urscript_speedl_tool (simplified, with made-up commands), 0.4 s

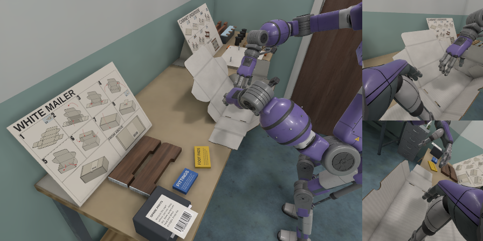R 290 575 934, 1 100 1, -54 2 -84, 94, tips 15 -8 124, 21 101 126, 4 101 125, -12 101 122. L 231 522 724, 40 83 39, 66 3 -75, 96, tips 15 12 123, 21 -106 124, 4 -106 126, -13 -107 122. Base. Camera 1455, 0 63 77, 100 1 0

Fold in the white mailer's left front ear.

right: speedl(in_tool([0.001, 0.006, 0.089, 0.00, 0.00, 0.00]), a=5)
right: rq_move(6)
right: set_thumb([0.000, 0.000, 0.000])
right: set_index([0.000, 0.000, 0.000])
right: set_middle([0.000, 0.000, 0.000])
right: set_ring([0.000, 0.000, 0.000])
left: speedl(in_tool([-0.059, 0.034, -0.007, 0.35, 0.41, -0.47]), a=5)
left: rq_move(0)
left: set_thumb([0.000, 0.000, 0.000])
left: set_index([0.000, 0.000, 0.000])
left: set_middle([0.000, 0.000, 0.000])
left: set_ring([0.000, 0.000, 0.000])
set_base([0.000, 0.000, 0.000])
